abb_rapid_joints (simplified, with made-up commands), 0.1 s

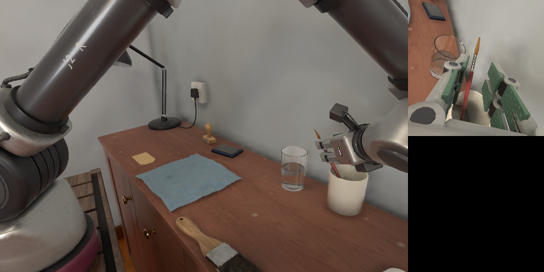R joints 26 43 90 70 72 -145, 867 -163 949, 41 80 -45, 91 -33 24, 32. Camera 385 -529 1208, 38 85 -36, 90 -44 -8
MoveAbsJ [26.5,42.5,90.2,70.2,71.8,-145.0], v10, fine, tool0;
g_MoveTo 32.4;

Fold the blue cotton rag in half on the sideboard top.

MoveAbsJ [26.9,37.7,92.6,68.2,69.9,-139.9], v200, fine, tool0;
